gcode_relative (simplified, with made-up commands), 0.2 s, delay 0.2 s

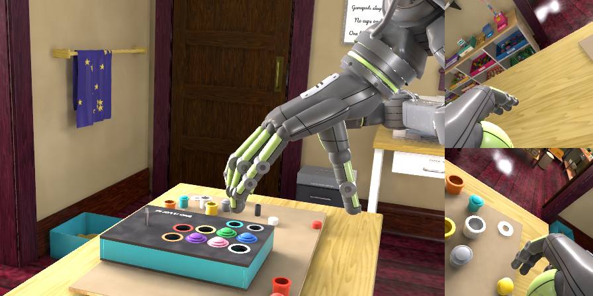R 499 -539 50, 0 2 -100, 91 -42 0, 38, tips 15 20 125, 24 73 125, 6 73 125, -10 40 66, -21 39 59. L 423 266 293, 0 0 -100, -100 0 0, 96, tips 15 12 123, 21 -106 124, 4 -106 125, -13 -107 122, -28 -104 102. Base. Camera 469 773 461, 6 -97 -23, -100 -8 5

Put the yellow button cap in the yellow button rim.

T1 G91 G1 X0.2 Y1.9 Z0.6 A0.0 B0.0 C0.0 S37.7
